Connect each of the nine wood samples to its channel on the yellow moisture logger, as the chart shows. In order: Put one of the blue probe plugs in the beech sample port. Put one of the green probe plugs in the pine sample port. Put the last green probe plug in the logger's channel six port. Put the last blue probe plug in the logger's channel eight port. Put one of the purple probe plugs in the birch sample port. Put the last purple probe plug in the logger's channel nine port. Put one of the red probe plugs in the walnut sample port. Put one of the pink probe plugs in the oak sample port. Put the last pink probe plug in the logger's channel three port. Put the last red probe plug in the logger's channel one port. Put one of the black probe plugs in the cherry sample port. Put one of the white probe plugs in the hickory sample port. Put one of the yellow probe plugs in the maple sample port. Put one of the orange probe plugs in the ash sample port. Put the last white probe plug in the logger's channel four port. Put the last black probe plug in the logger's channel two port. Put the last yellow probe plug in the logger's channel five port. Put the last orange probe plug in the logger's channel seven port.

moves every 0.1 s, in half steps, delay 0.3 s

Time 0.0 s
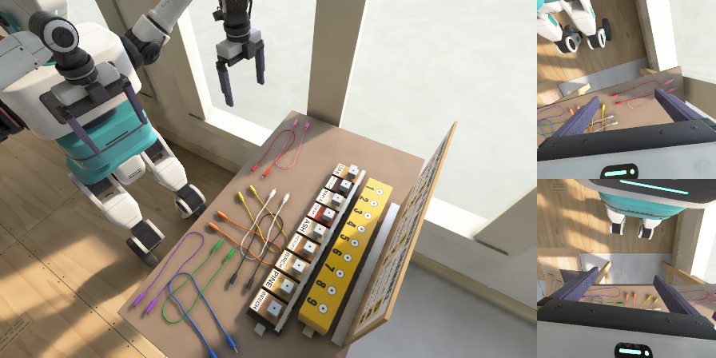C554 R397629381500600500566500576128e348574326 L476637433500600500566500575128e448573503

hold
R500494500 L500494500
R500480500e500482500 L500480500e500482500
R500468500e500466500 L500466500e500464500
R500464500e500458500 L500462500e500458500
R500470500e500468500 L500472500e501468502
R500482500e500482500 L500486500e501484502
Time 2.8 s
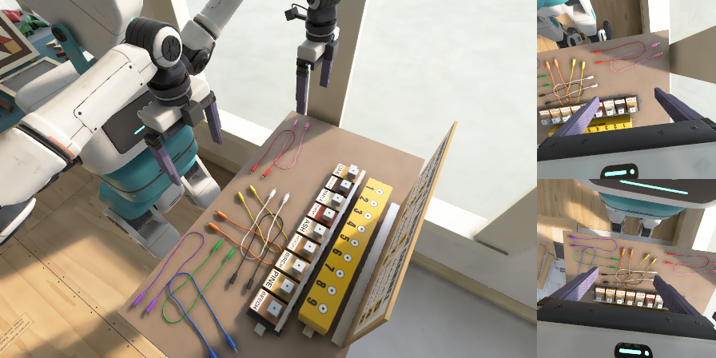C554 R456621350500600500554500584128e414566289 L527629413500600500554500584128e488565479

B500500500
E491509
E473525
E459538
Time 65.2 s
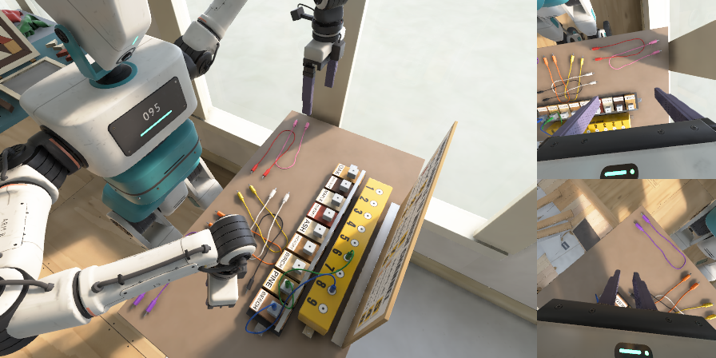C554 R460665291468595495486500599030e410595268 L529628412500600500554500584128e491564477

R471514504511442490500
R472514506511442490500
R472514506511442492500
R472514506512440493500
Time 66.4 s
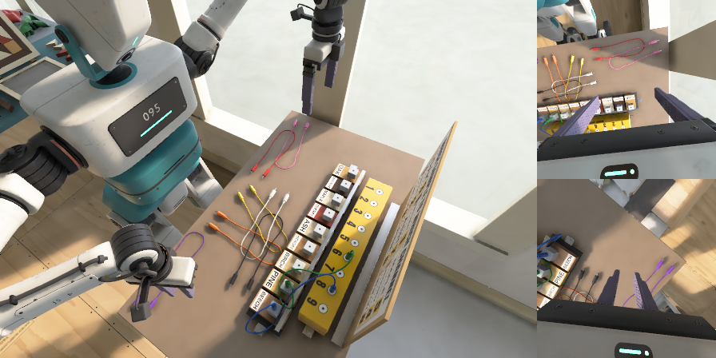C554 R441674294499600501400499508033e374603259 L529628412500600500554500584128e491564477

R465512507513440507500e496500502
R463512506512440510500
R462512504512440510500
R462514504510440511500
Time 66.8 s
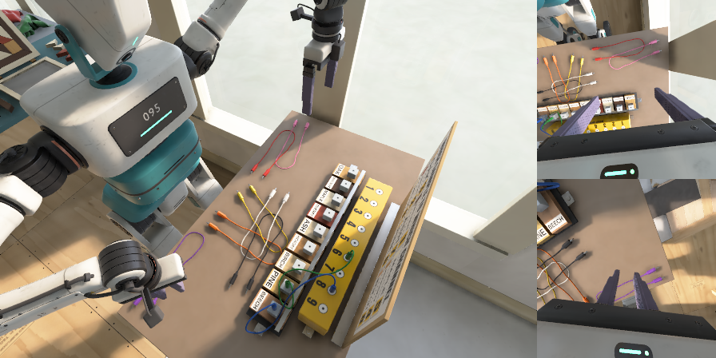C554 R432678296495599512409500458033e367605259 L529628412500600500554500584128e491564477

R462512502508440511500
R462512502507440514500
R462512502506440515500
R463512499505442513500e528498501
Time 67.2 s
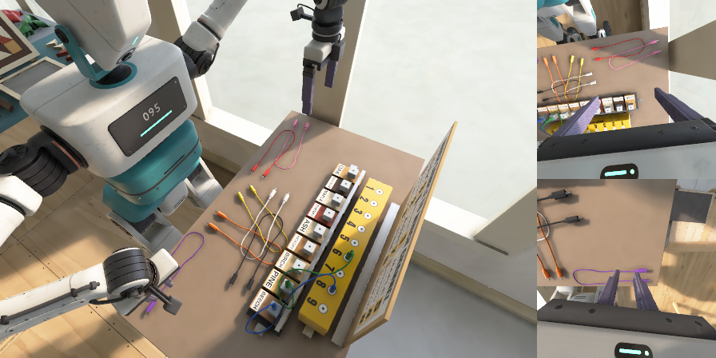C554 R425680297483597515433500426033e368606259 L529628412500600500554500584128e491564477

R463512499503442514500
R462512497501440515500
R464512496499440516500
R467512497499442514500
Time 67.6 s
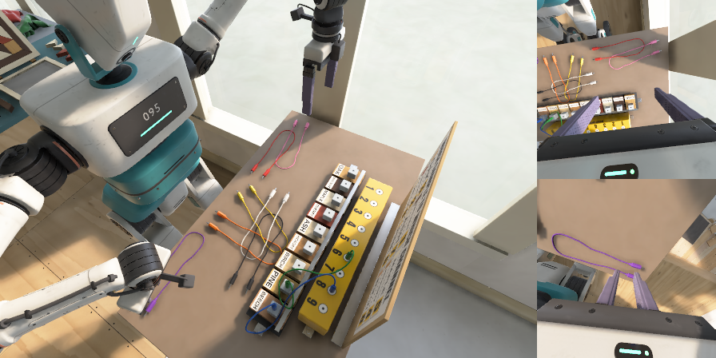C554 R416683298466594507477500403033e373607259 L529628412500600500554500584128e491564477

R471510497498446513500
R480506497497468508500
R493502499499490503500
R500500500
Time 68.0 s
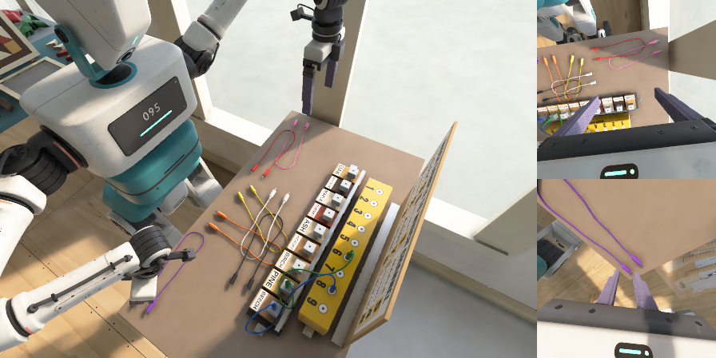C554 R408686297456589490522500403033e380609259 L529629412500600500554500584128e491564477

hold
R500500500500498500500
R493502499499488503500
R487504498498478505500
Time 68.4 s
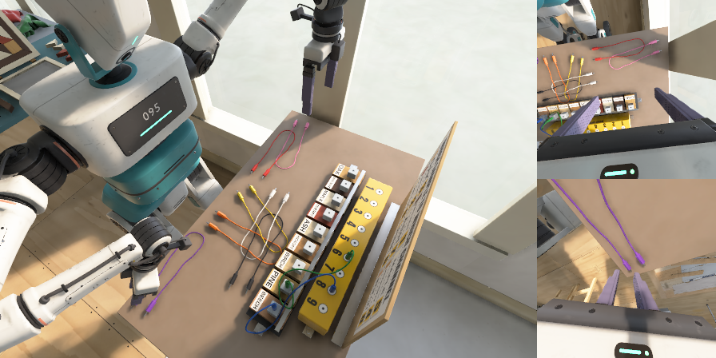C554 R406686297455588482537500407033e382609259 L529628412500600500554500584128e491564477

R492504497497484504500
R497502499
Re505494502
hold
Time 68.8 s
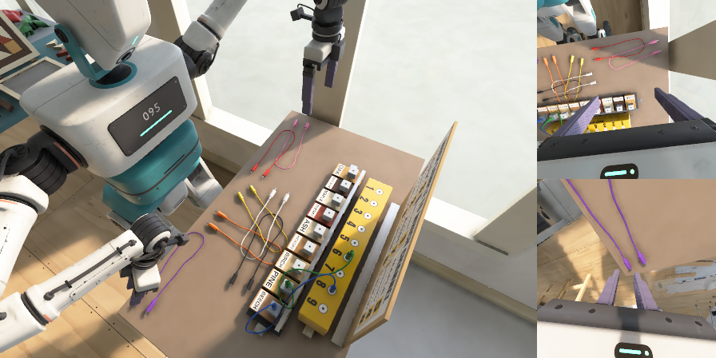C554 R404687296455586477546500411033e384610259 L529628412500600500554500584128e491564477

hold
R499512498
R499526498
R497536499
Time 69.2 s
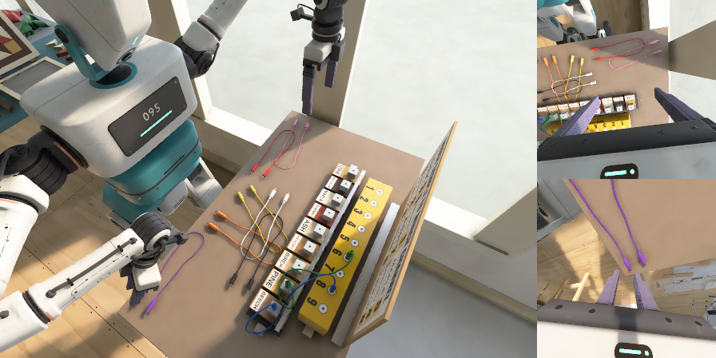C554 R404687296455586476547500412033e385609259 L529629412500600500554500584128e491564477

R497536499
R499532498
R500526500
R500516500
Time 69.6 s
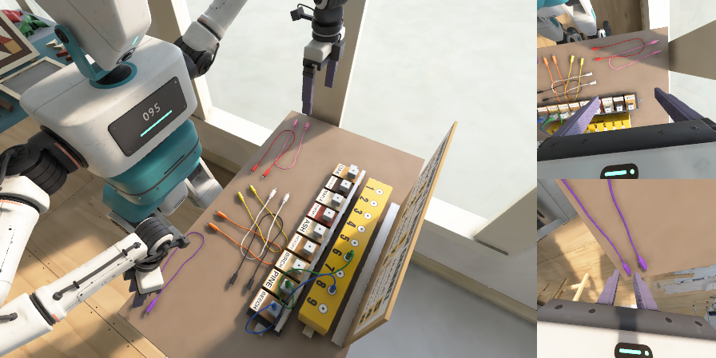C554 R404693296455586476547500411033e385612259 L529628412500600500554500584128e491564477

hold
R500500500
R500500500500500500467
hold
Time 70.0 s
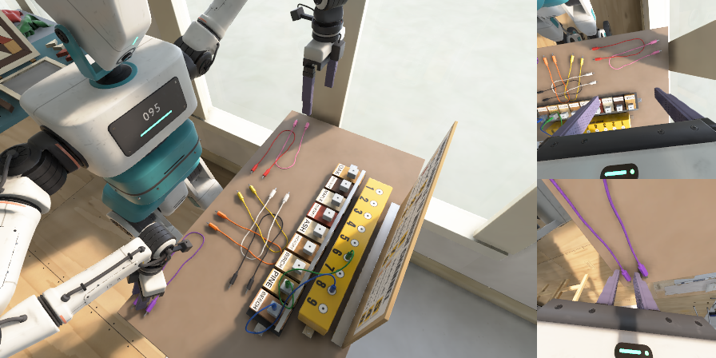C554 R403697296455586476547500412033e386614260 L529628412500600500554500584128e491564477

hold
hold
hold
hold
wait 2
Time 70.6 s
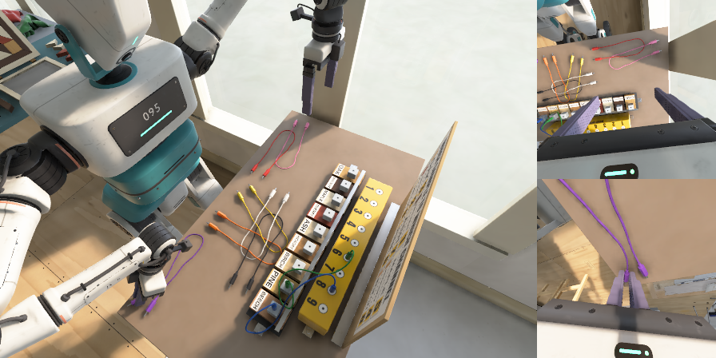C554 R404697296455586476547500412012e386614260 L529628412500600500554500584128e491564477

R500478500
R505454502501502497500
R531440508505510488500
R560440516510520481500
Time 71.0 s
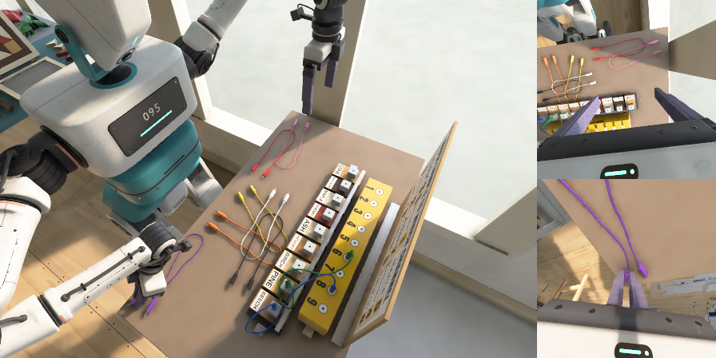C554 R403697296455586476547500412012e386614260 L529629412500600500554500584128e491564477

R587448524512528471500
R607458527513532464500e503476501
R614464528511532460500e507476501
R616464527510534459500
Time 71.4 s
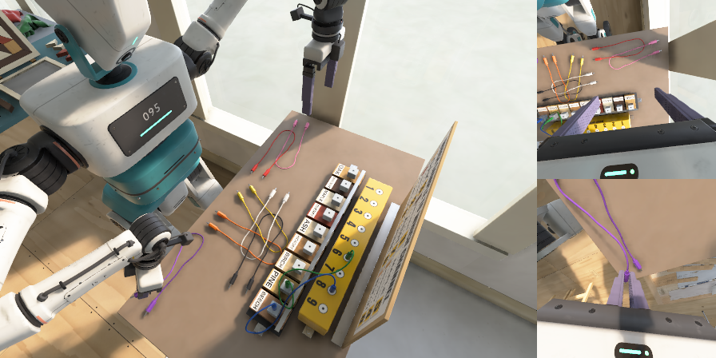C554 R410686298461591483540500408012e383609259 L529628412500600500554500584128e491564477

R617462524506534456500
R618460522503534455500
R619458521502534452500
R619458519499534451500
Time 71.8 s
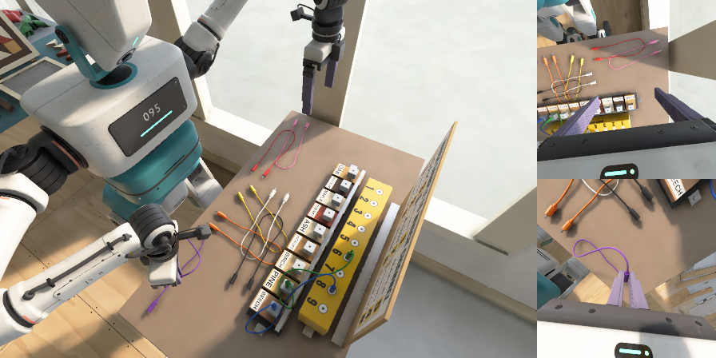C554 R437676304490599498512499401012e385604259 L529629412500600500554500584128e491564477

R619456519494534451500e544484511
R620454518491534448500
R619452516486534448500
R617452513484532448500
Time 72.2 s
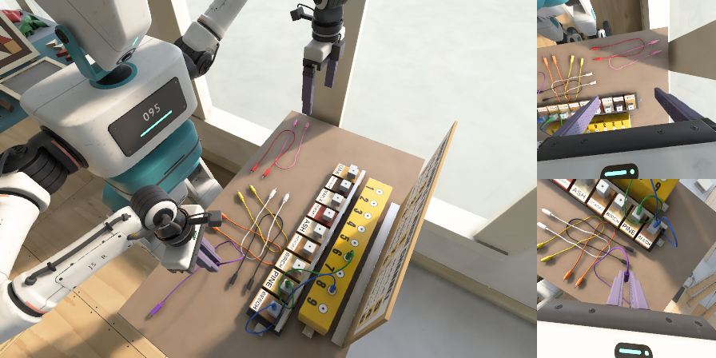C554 R463667309524597496486500401012e390602260 L529628412500600500554500584128e491564477

R616456509480532449500
R611468509477534451500
R595502509478530458500
R579540508479524464500
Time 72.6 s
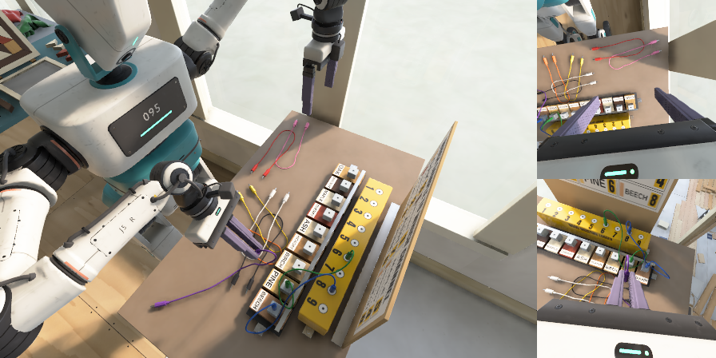C554 R489657312554581477462500408012e406599265 L529628412500600500554500584128e491564477

R556570504483518473500
R534584505489512483500
R517576502493506490500
R506558499495504496500
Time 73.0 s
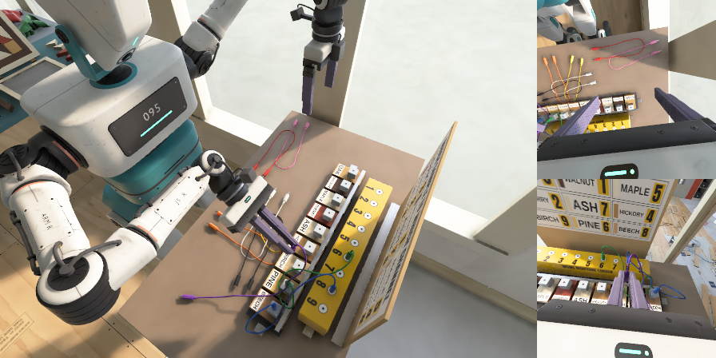C554 R509660314567558454443500418012e427604278 L529628412500600500554500584128e491564477

R502534499
hold
hold
hold
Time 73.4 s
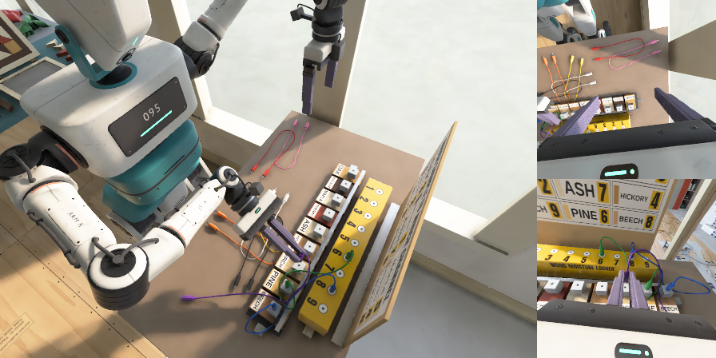C554 R512674314568551447439500421012e434615286 L529628412500600500554500584128e491564477

R498510496495500496500
R499518494493500490500
R498522496493500490500
R499522498
R498522501497500499500
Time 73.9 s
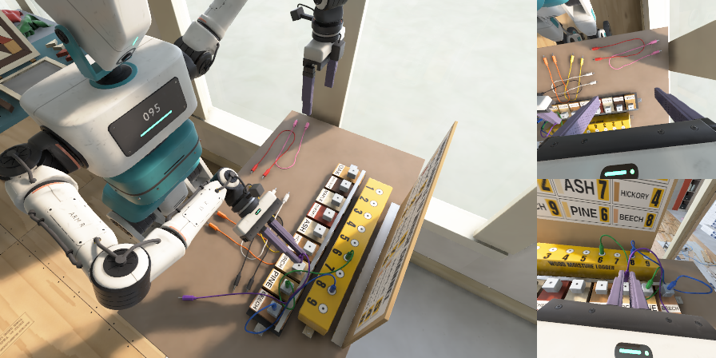C554 R512675314568551447439500421012e434617286 L529628412500600500554500584128e491564477

R499526498
R499528498
hold
hold
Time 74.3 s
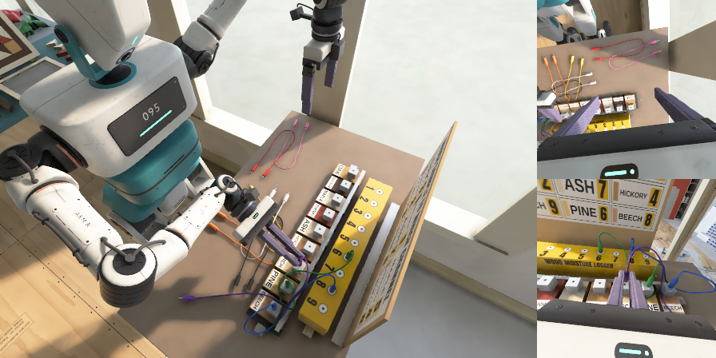C554 R512678313571544445439500421012e435620288 L529628413500600500554500584128e491564477

R499518498
R499506498
R499502498509498513500e494480489
R500498500512500514500
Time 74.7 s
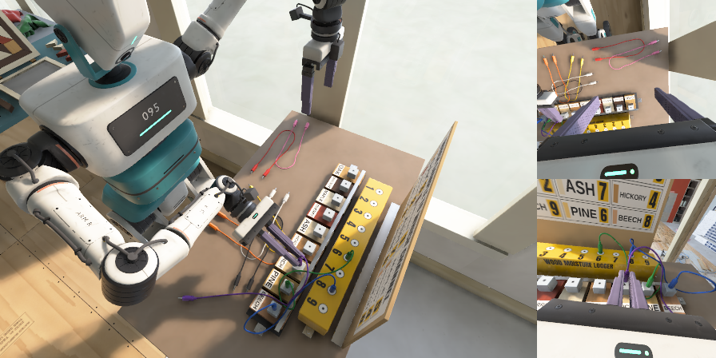C554 R512678313572541444438500421012e435621288 L529628413500600500554500584128e491564477

R498504501508500511500
R500510500503500505500
R500518500
R497522499501500502500
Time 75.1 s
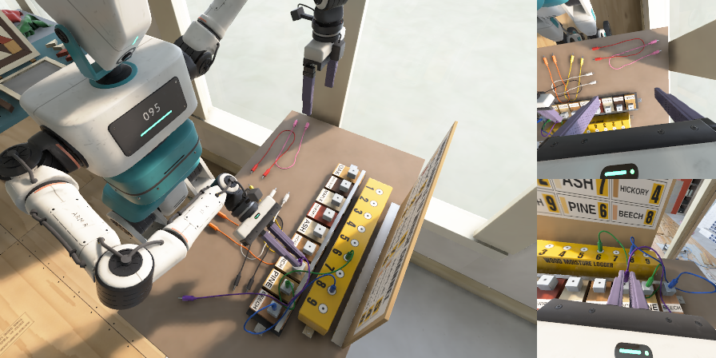C554 R512678313569550447439500421012e434618286 L529628412500600500554500584128e491564477

R497518499
hold
hold
R499520498504500507500
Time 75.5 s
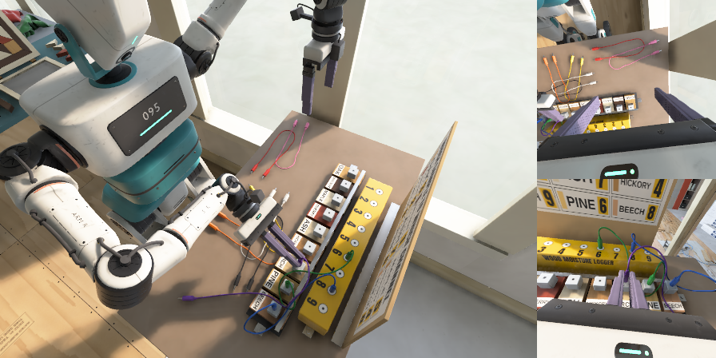C554 R512680313568551447439500421012e434619286 L529628413500600500554500584128e491564477

R499526498507500510500
R501532497508500511500
R501538497509500513500
hold
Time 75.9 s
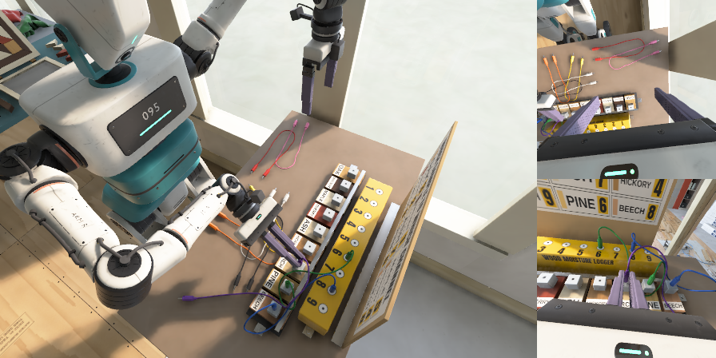C554 R512680313567552448439500421012e434619286 L529628413500600500554500584128e491564477

R499538498506498508500
R497538499497498499500
R494536501491500491500
R494536501495500496500
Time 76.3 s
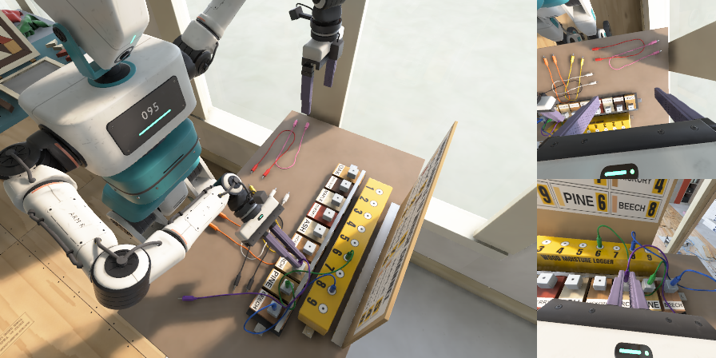C554 R512680313566554448438500421012e434619286 L529628413501600500554500584128e491564477

R497524499
R497516499
R497508499
R497500499
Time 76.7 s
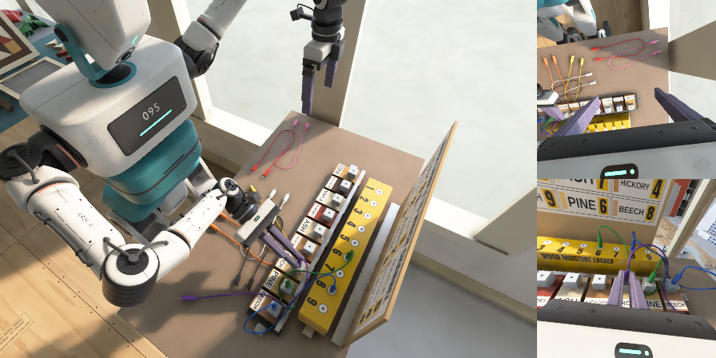C554 R512682313570545445438500421012e435622288 L529629413500600500554500584128e491564477

R497494499503500505500
R497492499
hold
hold
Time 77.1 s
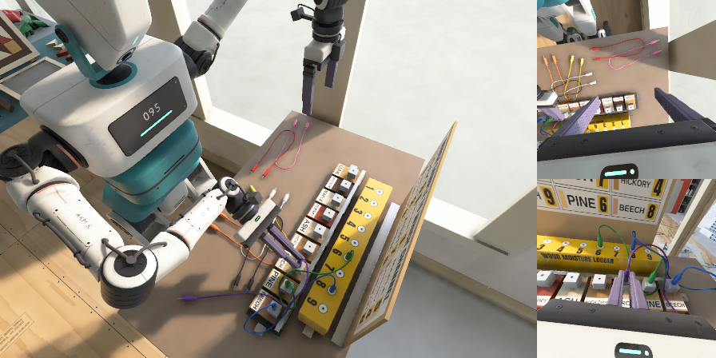C554 R512682313569548447439500421012e434621287 L529629412500600500554500584128e491564477

R497498499
R499500498499500498515
R499502498
hold
hold
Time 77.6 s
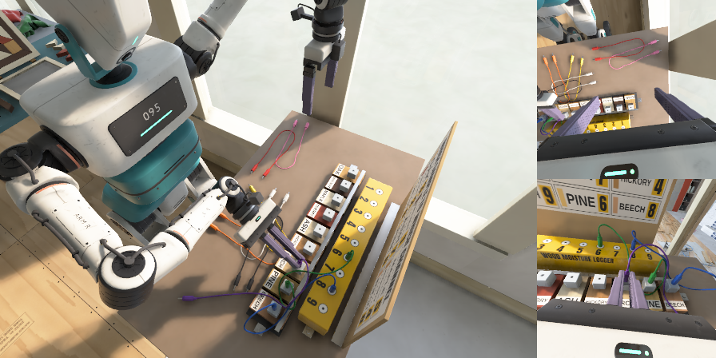C554 R512682313569549447439500421012e434620287 L529628412500600500554500584128e491564477

hold
hold
hold
hold
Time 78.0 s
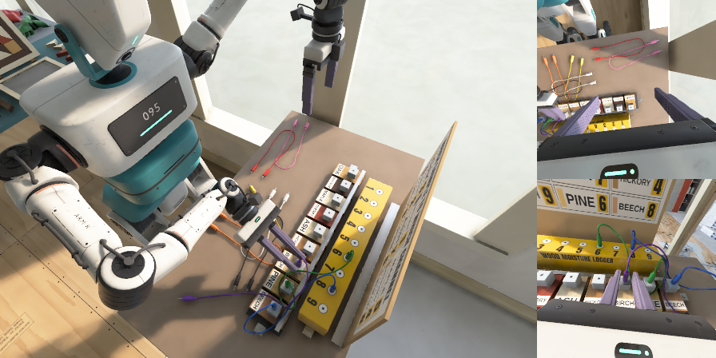C554 R512682313569549447439500421027e434621287 L529628412500600500554500584128e491564477

R486486512
R471470522
R458450531501500502500
R450436533503500505500
R449424520510496515500e485448476
R450420499518490526503e458432450
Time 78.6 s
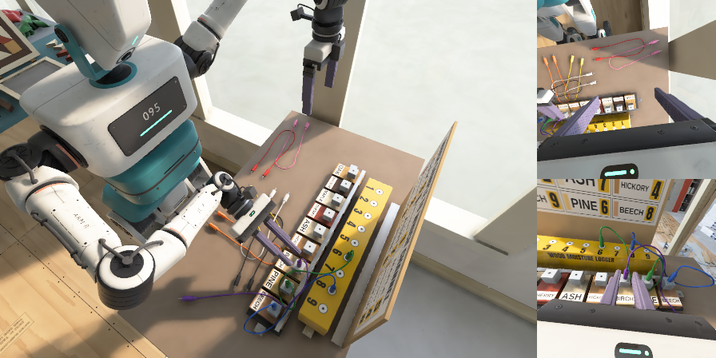C554 R508678316569549447439500421027e434620287 L529628412500600500554500584128e491564477

R441452483524484537500
R428494475529482546500
R421524470529482550500
R416538470528480553500
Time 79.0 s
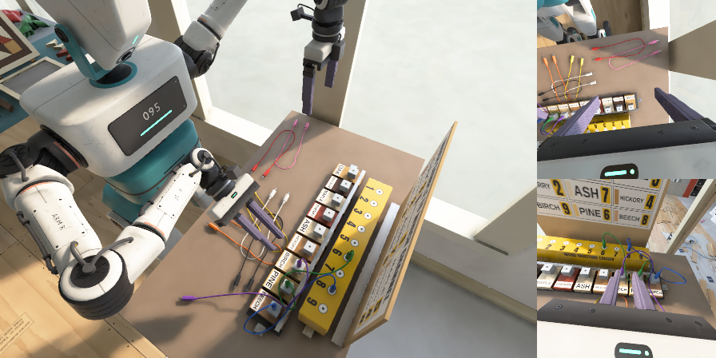C554 R496662319564563456444500417027e430609281 L529629412500600500554500584128e491564477

R414544471528480553500
R415546468526480554500
R415544468523480556503
R414542471521482557500
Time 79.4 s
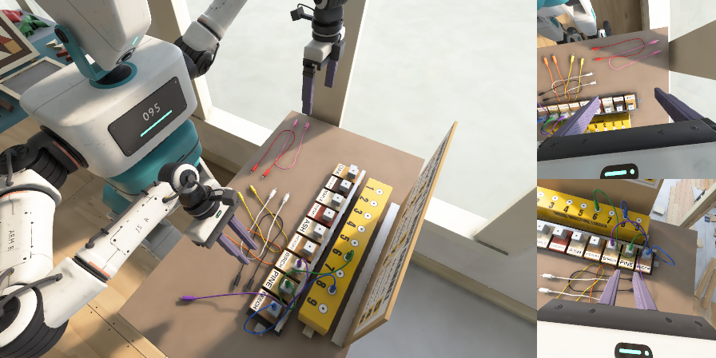C554 R479667313539590480457499410030e410605267 L529628412500600500554500584128e491564477

R413542469518482556500
R414542466516480557504
R415540463512480557500
R419538466509480556500
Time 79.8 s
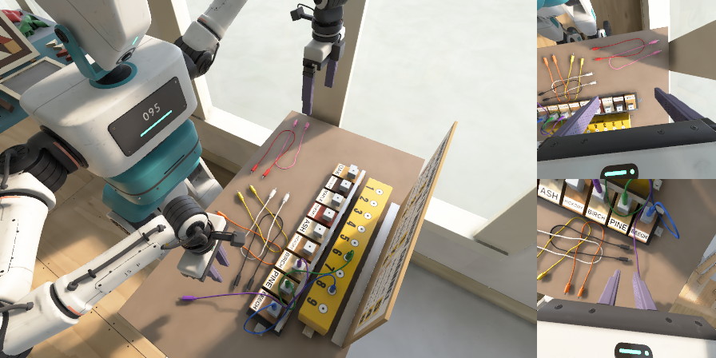C554 R460677306501600500470500405031e399607262 L529628412500600500554500584128e491564477

R433528472506484546500
R453518480503490532500
R476510488502494517500
hold
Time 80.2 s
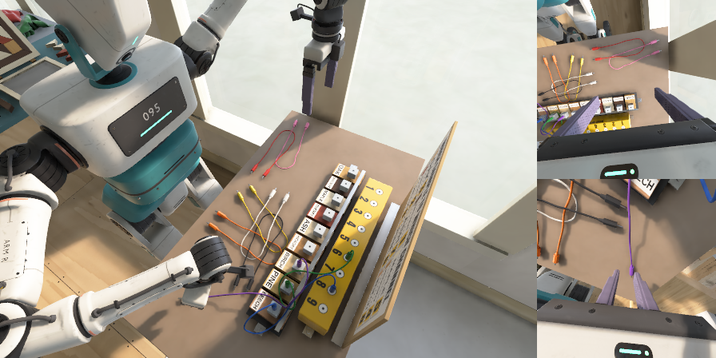C554 R442685299460591506485500401034e401612263 L529628412500600500554500584128e491564477

hold
hold
R500514500497492499500
R499528498497486499500e512504505
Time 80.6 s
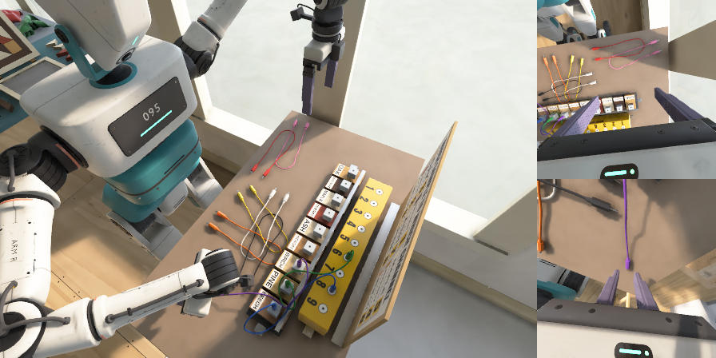C554 R438687296449586506489501401034e403615264 L529628412500600500554500584128e491564477

R497534499500486500500
R499534498502488499500
R499534498
R500528500500498500500
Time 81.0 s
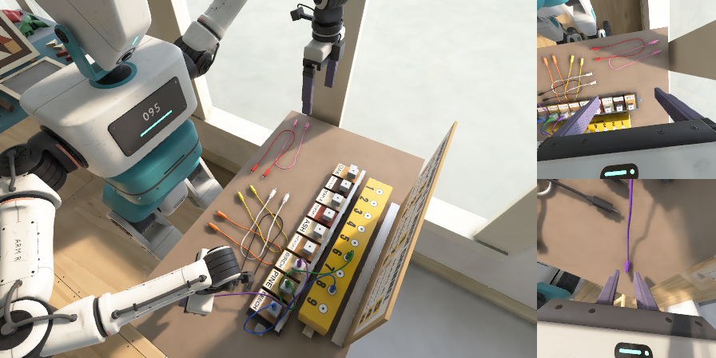C554 R437691296449586502495499400034e405615265 L529628412500600500554500584128e491564477

R500514500
hold
hold
R500500500500500500466
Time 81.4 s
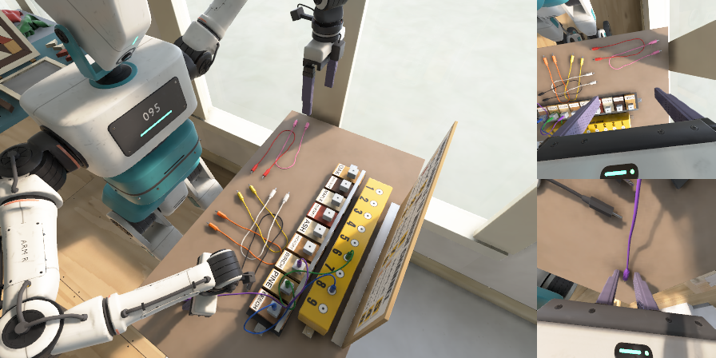C554 R437697296449586500499500400034e406618266 L529628412500600500554500584128e491564477

hold
hold
hold
hold
hold
